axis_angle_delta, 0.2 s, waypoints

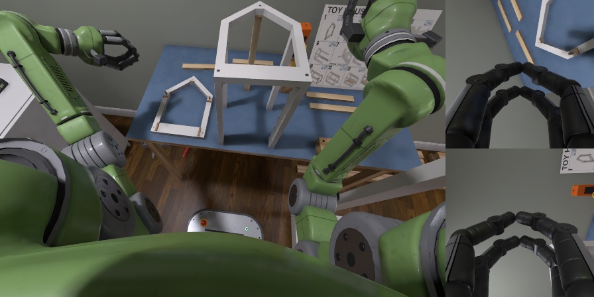R 551 -224 443, 100 0 0, 0 0 -100, 0, tips 18 -12 142, 18 3 143, -18 6 143, -18 -7 143. L 577 362 254, 63 -52 -57, -44 37 -82, 0, tips 18 10 146, 18 -3 146, -18 -6 146, -18 7 146. Base. Camera 93 3 631, 44 6 -90, 13 -99 0

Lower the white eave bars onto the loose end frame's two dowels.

right position: 0.1 0.6 0.1; rotation: -0.98 0.14 -0.17 0.2; thumb: 0.0 3.0 -2.0; index: 0.0 -3.8 -3.5; middle: 0.0 -4.0 -3.5; ring: 0.0 4.1 -3.4
left position: 0.1 0.5 -0.2; rotation: -0.98 0.14 -0.10 0.3; thumb: 0.0 -0.1 -0.1; index: 0.0 0.5 -0.2; middle: 0.0 0.4 -0.2; ring: 0.0 -0.4 -0.2
base: 0.0 -0.2 0.0
